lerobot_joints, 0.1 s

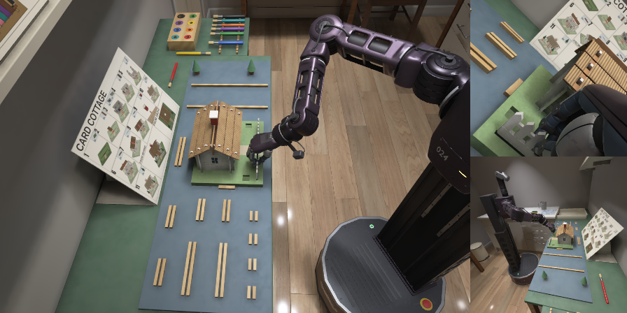R joints 86 71 -114 123 24 -66 99, 467 -302 63, 13 -5 -99, 91 -39 14, 0, tips 13 35 104, 20 45 105, 5 45 105, -9 36 47, -18 35 43. Torso joints 694. Base. Camera 709 240 877, -18 -58 -80, -93 36 -5
{"j1.pos": 85.8, "j2.pos": 71.1, "j3.pos": -114.2, "j4.pos": 122.8, "j5.pos": 23.6, "j6.pos": -66.2, "j7.pos": 99.2, "grip.pos": 0, "thumb_x.pos": 12.6, "thumb_y.pos": 35.2, "thumb_z.pos": 103.7, "index_x.pos": 20.0, "index_y.pos": 45.2, "index_z.pos": 105.0, "middle_x.pos": 5.0, "middle_y.pos": 44.8, "middle_z.pos": 104.9, "ring_x.pos": -8.6, "ring_y.pos": 36.2, "ring_z.pos": 46.7, "little_x.pos": -18.4, "little_y.pos": 35.1, "little_z.pos": 42.9, "t1.pos": 694.2, "forward.pos": 0.0, "left.pos": 0.0, "turn_left.pos": 0.0}

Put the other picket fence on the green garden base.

{"j1.pos": 85.9, "j2.pos": 70.4, "j3.pos": -114.0, "j4.pos": 122.5, "j5.pos": 24.8, "j6.pos": -67.5, "j7.pos": 99.4, "grip.pos": 0, "thumb_x.pos": 16.7, "thumb_y.pos": 68.3, "thumb_z.pos": 82.7, "index_x.pos": 16.0, "index_y.pos": 28.7, "index_z.pos": 96.8, "middle_x.pos": 3.1, "middle_y.pos": 26.0, "middle_z.pos": 92.6, "ring_x.pos": -8.9, "ring_y.pos": 35.6, "ring_z.pos": 47.1, "little_x.pos": -18.1, "little_y.pos": 35.1, "little_z.pos": 43.0, "t1.pos": 694.2, "forward.pos": 0.0, "left.pos": 0.1, "turn_left.pos": 0.0}
